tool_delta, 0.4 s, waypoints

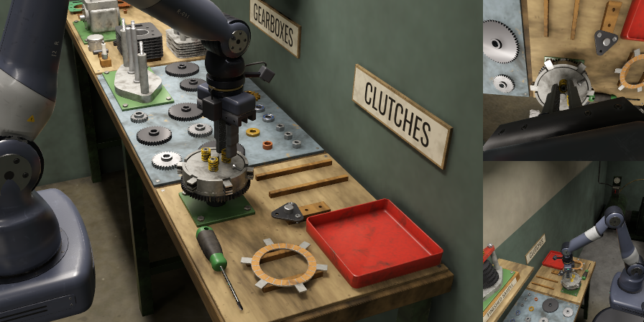R -28 591 1050, 0 100 -1, 70 0 -71, 17. Base. Camera 715, 0 51 86, 100 0 0

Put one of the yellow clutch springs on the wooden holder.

R499505455500500503495
